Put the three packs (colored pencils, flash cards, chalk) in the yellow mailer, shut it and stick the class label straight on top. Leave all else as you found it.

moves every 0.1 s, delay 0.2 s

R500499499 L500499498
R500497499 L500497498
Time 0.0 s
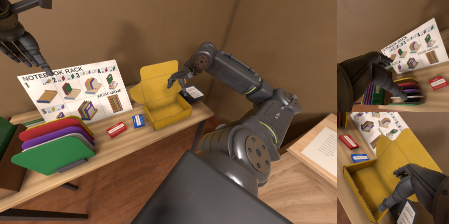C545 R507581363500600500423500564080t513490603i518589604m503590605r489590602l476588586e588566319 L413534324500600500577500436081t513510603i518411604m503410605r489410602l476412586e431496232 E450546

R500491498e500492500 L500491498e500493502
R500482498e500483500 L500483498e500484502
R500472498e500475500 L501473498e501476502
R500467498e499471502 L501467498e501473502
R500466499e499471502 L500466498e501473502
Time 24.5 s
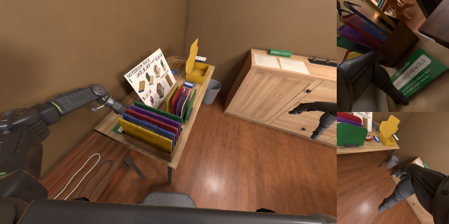C549 R610579303500600500504500600080t513490603i518589604m503590605r489590602l476588586e624564212 L431640355507598518408500539081t513519599i518403601m503402601r489402598l476404580e394570291 E503550

L500511500499500500500
L500508499499500500500
L499507499l500498498
L499508499
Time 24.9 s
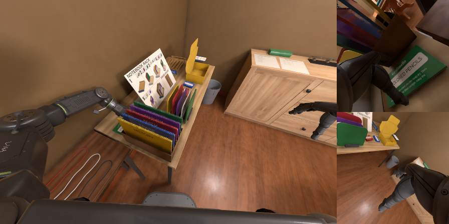C549 R610579303500600500504500600080t513490603i518589604m503590605r489590602l476588586e624564212 L431644355507598516408500539081t513519599i518403601m503402601r489402598l477407582e396573292 E503550

L500511499
L500515499
L500516499
L499515499
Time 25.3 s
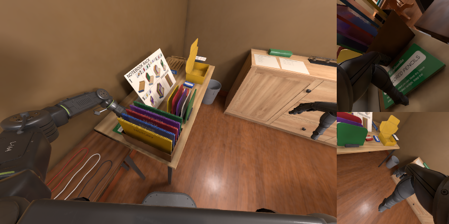C549 R610579303500600500504500600080t513490603i518589604m503590605r489590602l476588586e624564212 L431647355507598516408500539081t513519599i518403601m503402601r489402598l477406582e397575293 E503550

L500512499
L500509499
L500506499
Li500497497
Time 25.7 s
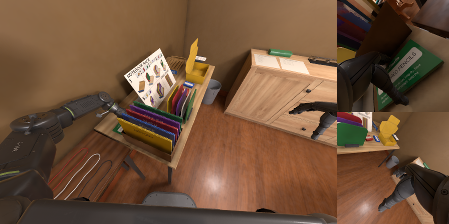C549 R610579303500600500504500600080t513490603i518589604m503590605r489590602l476588586e624564212 L431652354507598516408500539081t513519599i518403601m503402601r489402598l477406582e399577293 E503550

Li501497497
Li501496496
Li501496495
hold
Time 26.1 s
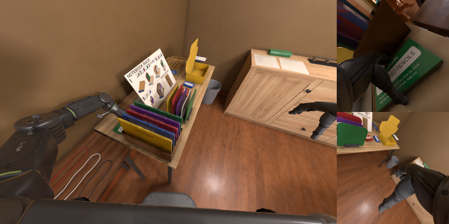C549 R610579303500600500504500600080t513490603i518589604m503590605r489590602l476588586e624564213 L431652355508598516408501539081t513519599i517402600m503401600r489402598l477406582e400578294 E503550

Li500501499
L500500499t500498501i500499499
L500496499t500492503i500502502m500502501
L499495499t500485505i500505503m500504501
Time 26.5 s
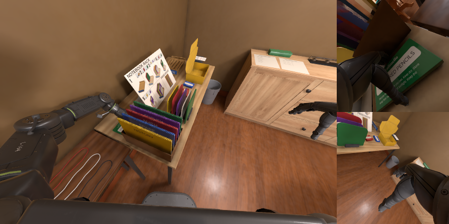C549 R610579303500600500504500600080t513490603i518589604m503590605r489590602l476588586e624564213 L431652355507598516408501539081t512519599i518399596m503402600r489402598l477406581e400578294 E503550

Lt501481505i500507504m500505501
Lt501487503l499498499
L500499499t501493502
Lt501501500i500498499m500499500r500504502l500502502
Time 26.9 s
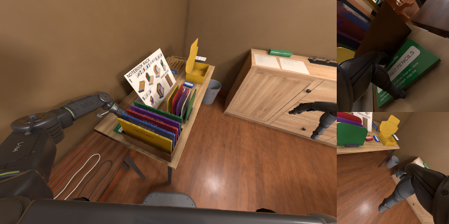C549 R610579303500600500504500600080t513490603i518589604m503590605r489590602l476588586e624564212 L431651355507598516408500539081t512505603i518406600m503406601r489402598l477405581e399577293 E503550

Lt500506498i500496498l500504503
Lt500503499i500498499r500504502
Lt500493501i500504502m500503501
Lt501482503i499509504m500505502r500501501
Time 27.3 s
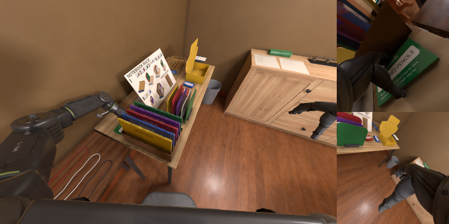C549 R610579303500600500504500600080t513490603i518589604m503590605r489590602l476588586e624564212 L431651355507598516408500539081t512509602i518403599m503405601r490406600l476408583e399577293 E503550

hold
Lt501485502i500506502m500505501r500501501l500501501
Lt501485502i500506502m500505501r500502501l500502501
Li500507502
Ll500501501
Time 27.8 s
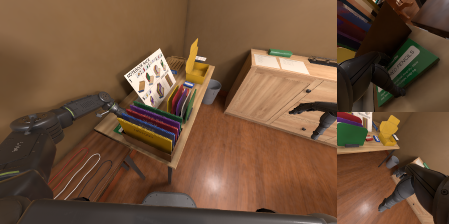C549 R610579303500600500504500600080t513490603i518589604m503590605r489590602l476588586e624564212 L431651355506598516408499539081t512504604i517408601m503408602r490407601l476411584e399577293 E503550

Lt501484501m500505501
hold
Lr500504501
Lt501484502m500506502
Lt501477503i500513505m500512503l500504503
L500497499r500503501l500505503
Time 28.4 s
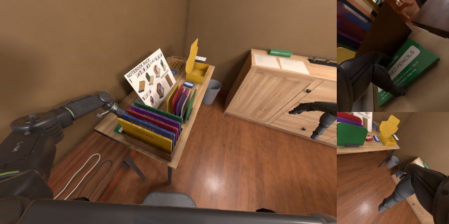C549 R610579303500600500504500600080t513490603i518589604m503590605r489590602l476588586e624564212 L431651355506598516408500539081t512504604i518408601m503408603r490408601l476411585e399577293 E503550

L500492499
L500487499
L500482499
L499473499e491484498
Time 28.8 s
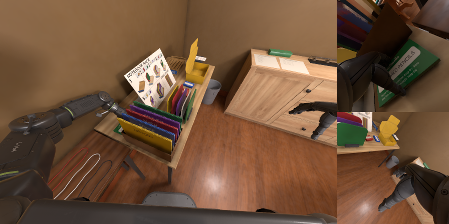C549 R610579303500600500504500600080t513490603i518589604m503590605r489590602l476588586e624564212 L431649355507598516408500539081t512505605i518409603m503410604r490409601l476415588e398576293 E503550

L498463499e489479498
L498454499
L498448499501499500500
L498440498502498499500
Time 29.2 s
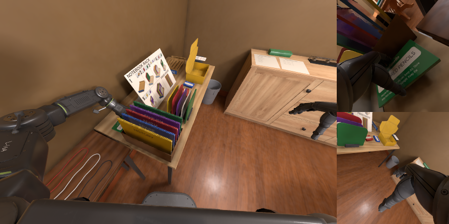C549 R610579303500600500504500600080t513490603i518589604m503590605r489590602l476588586e624565212 L431639355507598516408500539081t513505605i518409603m503410604r489409601l476416588e394570291 E503550

L497432496503498498500
L497426494504497498500t499475502i500511503m501509501e480470484
L497423493505497498500e481470482
L499423489504491498500e480470479
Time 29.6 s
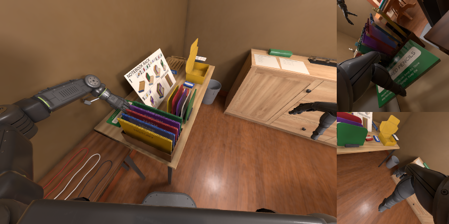C549 R610579303500600500504500600080t513490603i518589604m503590605r489590602l476588586e624565212 L430618354507598520407499537081t513505605i518409603m503409604r489409601l476416588e388562287 E503550

L502423485503484498500e479474473
L507430479500474499500e478476467
L512440476498465499500
L518458476497459499500
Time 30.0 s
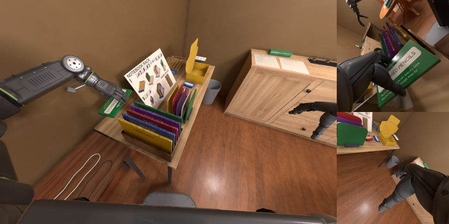C549 R610579303500600500504500600080t513490603i518589604m503590605r489590602l476588586e624564212 L431591349503597525402499518081t512505605i518409603m503409604r490409601l476416588e381552278 E503550

L523475479496456498500i499510503r500503501
L526487482496456498500
L527493485496458497500
L523495488497465497500
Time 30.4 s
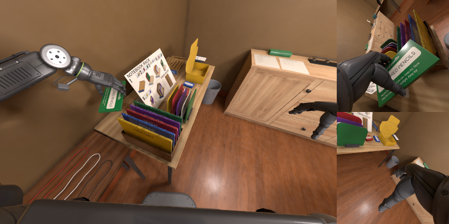C549 R610579303500600500504500600080t513490603i518589604m503590605r489590602l476588586e624564213 L437583344494598521403499475081t512504605i518408603m503409604r490409601l476416588e376548270 E503550

L518497490498474497500
L511498493498484498500
hold
hold
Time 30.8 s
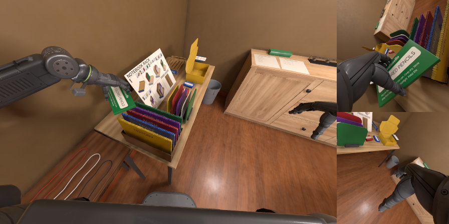C549 R610579303500600500504500600080t513490603i518589604m503590605r489590602l476588586e624564213 L443582340490598515417500444081t512504605i518408603m503409604r489409601l476416588e376547269 E503550

Lt500476502i500511503m500510501r500504501
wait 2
Li500510503m500509501r501507502
B501498501
B502494503
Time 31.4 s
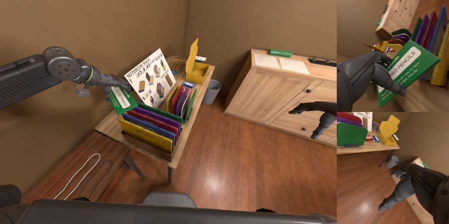C549 R610579303500600500504500600080t513490603i518589604m503590605r489590602l476588586e624564212 L443582340490598514418500443081t512505605i518409603m503409604r489410602l476416588e376547269 E503550

B503490506
B504486508
B505482510
B506478512
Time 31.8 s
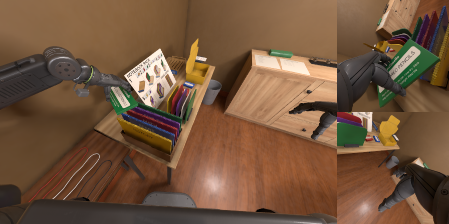C549 R610579303500600500504500600080t513490603i518589604m503590605r489590602l476588586e625564213 L444582340490599514418500443081t512505605i518409603m503409604r490410602l476416588e377547269 E503550

B507475515
B509471517
Lr500504501 B510468518
B511464520
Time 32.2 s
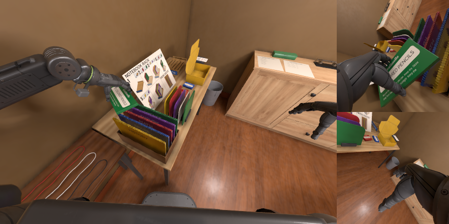C549 R610579303500600500504500600080t513490603i518589604m503590605r489590602l476588586e626564214 L444582340490598514418500443081t512504605i518408603m503409604r490412602l476416588e377547269 E503550

B512461522
B513457525
B514454526
L501499499500499500500 B515451528
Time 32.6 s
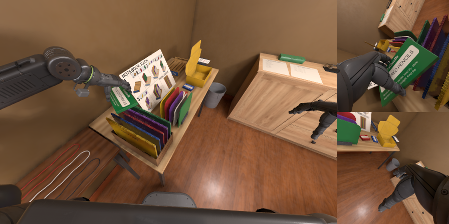C549 R610579303500600500504500600080t513490603i518589604m503590605r489590602l476588586e627564214 L444582340490598514418500443081t512504605i518408603m503409604r490413603l476416588e378547269 E503550

B516448529
B517445531
B518443533
B519441535
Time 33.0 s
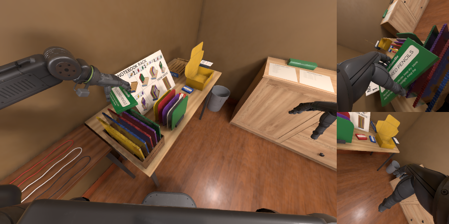C549 R610579303500600500504500600080t513490603i518589604m503590605r489590602l476588586e627564215 L444582340490599514418500442081t512504605i518408603m503409604r490413603l476416588e379547269 E503550

B519438536
B520436537
B521434538
B522432539
